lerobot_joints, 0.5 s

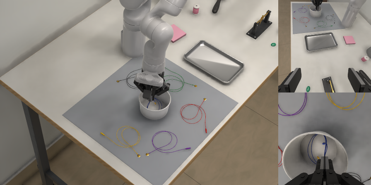R joints 5 36 61 134 -53 40 33, 294 -515 68, 0 0 -100, -89 -45 0, 0. L joints 2 29 -6 101 -46 73 119, 415 72 245, -28 -69 -66, -95 27 12, 85. Camera 900 -1356 1322, -39 50 -77, 76 65 3
{"right_j1.pos": 4.9, "right_j2.pos": 35.9, "right_j3.pos": 60.7, "right_j4.pos": 133.9, "right_j5.pos": -53.0, "right_j6.pos": 39.6, "right_j7.pos": 32.8, "right_grip.pos": 0, "left_j1.pos": 1.6, "left_j2.pos": 29.3, "left_j3.pos": -5.8, "left_j4.pos": 100.8, "left_j5.pos": -46.0, "left_j6.pos": 72.9, "left_j7.pos": 119.2, "left_grip.pos": 100}

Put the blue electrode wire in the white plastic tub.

{"right_j1.pos": 4.9, "right_j2.pos": 35.8, "right_j3.pos": 60.7, "right_j4.pos": 133.9, "right_j5.pos": -52.9, "right_j6.pos": 39.7, "right_j7.pos": 32.8, "right_grip.pos": 21, "left_j1.pos": 1.6, "left_j2.pos": 29.3, "left_j3.pos": -5.8, "left_j4.pos": 100.8, "left_j5.pos": -46.0, "left_j6.pos": 72.9, "left_j7.pos": 119.2, "left_grip.pos": 100}
